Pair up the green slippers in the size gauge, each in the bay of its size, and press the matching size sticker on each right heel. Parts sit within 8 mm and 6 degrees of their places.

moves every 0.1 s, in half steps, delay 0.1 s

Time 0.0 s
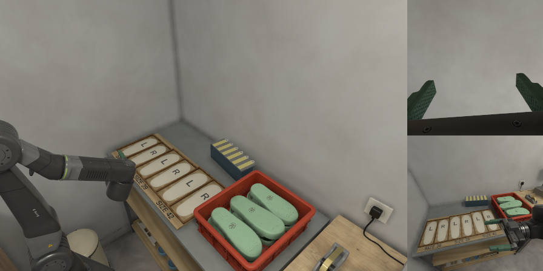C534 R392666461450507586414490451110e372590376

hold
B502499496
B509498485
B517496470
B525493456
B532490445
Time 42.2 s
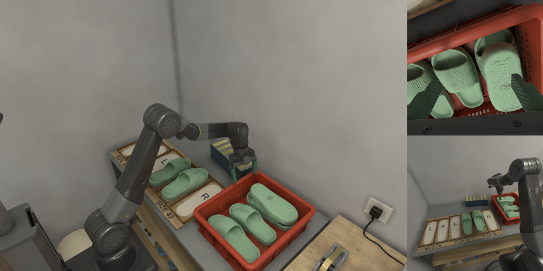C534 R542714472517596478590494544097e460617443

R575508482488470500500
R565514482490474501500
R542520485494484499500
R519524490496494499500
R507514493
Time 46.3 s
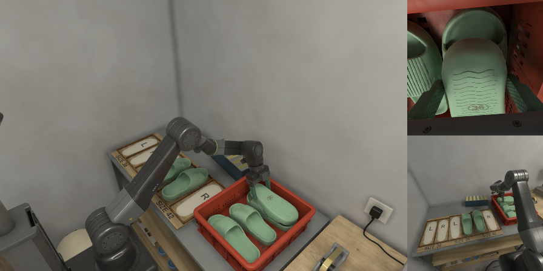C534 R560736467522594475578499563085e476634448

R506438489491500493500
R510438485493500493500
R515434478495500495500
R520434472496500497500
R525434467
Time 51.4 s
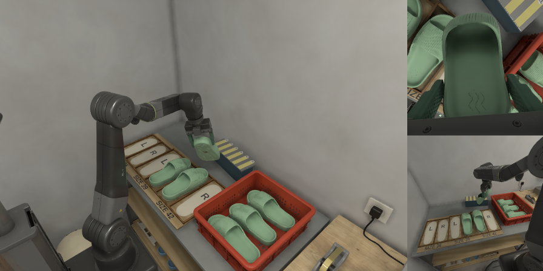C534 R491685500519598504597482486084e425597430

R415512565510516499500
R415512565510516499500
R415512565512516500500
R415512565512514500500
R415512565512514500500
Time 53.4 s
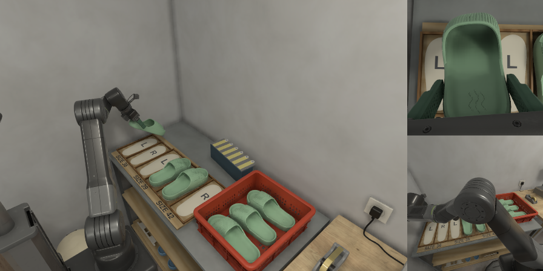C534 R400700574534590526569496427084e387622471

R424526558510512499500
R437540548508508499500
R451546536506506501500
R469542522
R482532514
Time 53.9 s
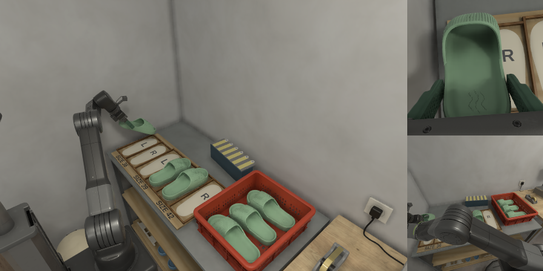C534 R381709589537588529561501421084e375642483

R493516505
hold
hold
hold
R500498498
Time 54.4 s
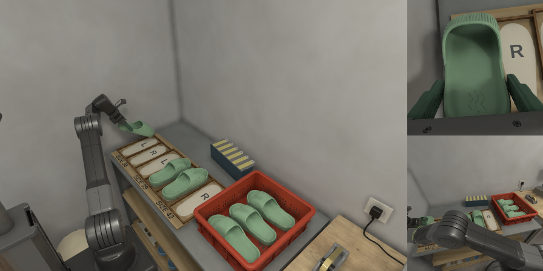C534 R378714591537588529561501421084e374646485

hold
R502508498500500498500
R504526501
R508544501
R508552501500500498500
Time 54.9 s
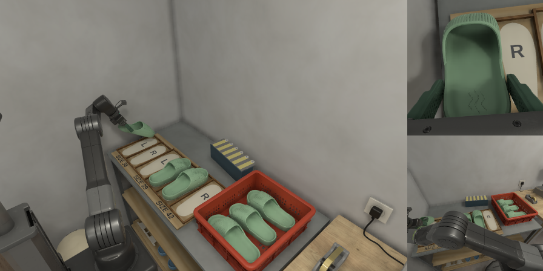C534 R379717592537588529561501421084e374648486

R504554497
R495554493
R489552489500500500500
R486552486
R486552484
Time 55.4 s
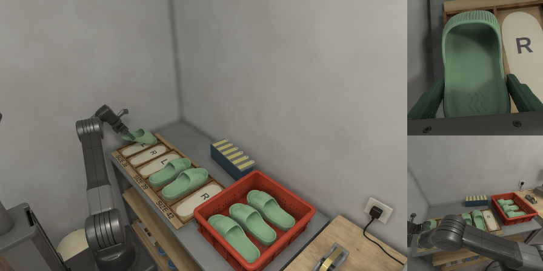C534 R379731591538588529561500420084e372653488

R488552486
R491548489
R495540493
R499532496
R499526496
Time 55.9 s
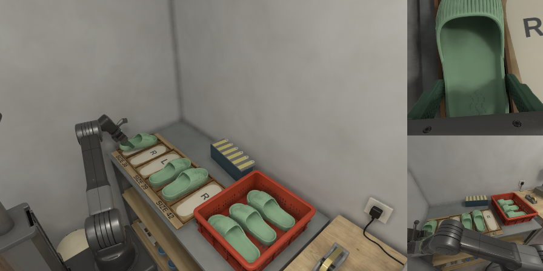C534 R376745589538588529561500420084e370657489

R501524496
R501520496
R500514498
hold
R501504496498502502500
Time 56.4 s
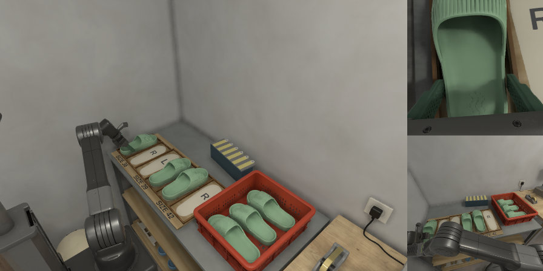C534 R375751588538588530561500421084e369660490

hold
hold
R500498498500500500500
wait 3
R500498498500500500511
hold
hold
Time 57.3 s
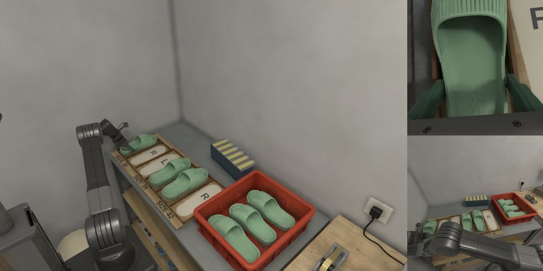C534 R375751589538588529561500421084e370660490

hold
hold
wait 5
R503496496
R504496497
hold
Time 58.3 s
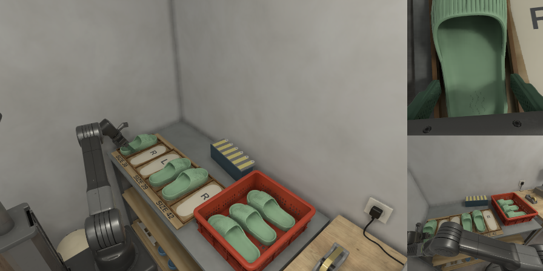C534 R375751588538588529561500421095e370660490

hold
hold
R501474496
R503448494
R510428485498498500500
R524428471498494500500
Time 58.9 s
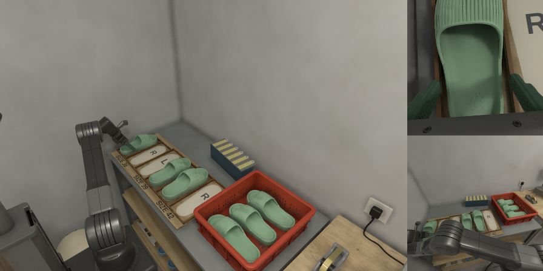C534 R376746588538588530561500421095e370656489

R545440450498488500500
R562462430498482500500
R569476420498480502500
R571482421498480502500
R571486421496480499500
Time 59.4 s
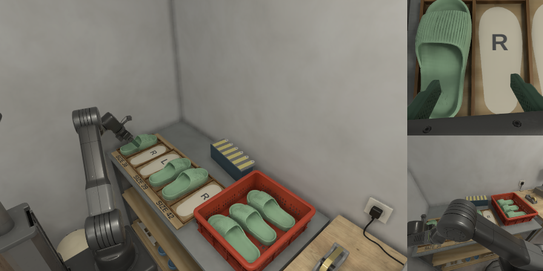C534 R388733574534588533570499429095e379633478

R573486419496480499500
R571484419496480501500
R571484419498480502500
R571486419498480500500
R571484419496478499500
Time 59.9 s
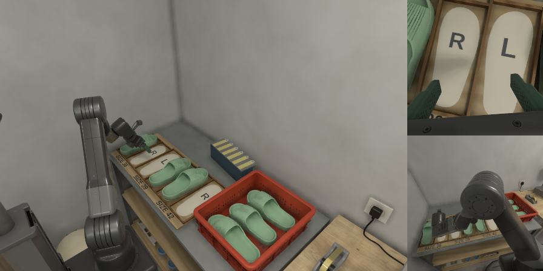C534 R407729552526589536583498444095e392615463

R571484419496478499500
R574484417498480500500
R572486417498480500500
R571486419496480501500
R571486419496480501500
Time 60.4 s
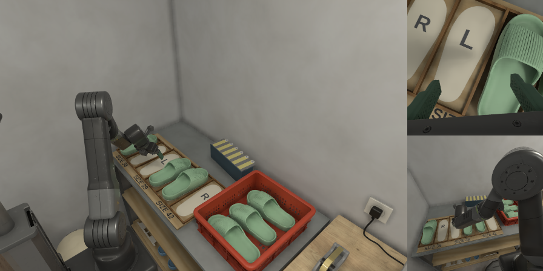C534 R426725530519590539592497462095e404604448

R571484419498480500500
R572484417496480499500
R572484417496480499500
R571486419496478499500
R571486419496478499500
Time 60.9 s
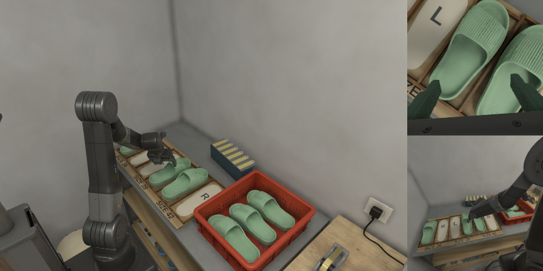C534 R445721508511591540598497480095e413597432

R572488417496480501500
R574490417496480501500
R574492417496478499500
R574494417496478499503
R574496417496478499500
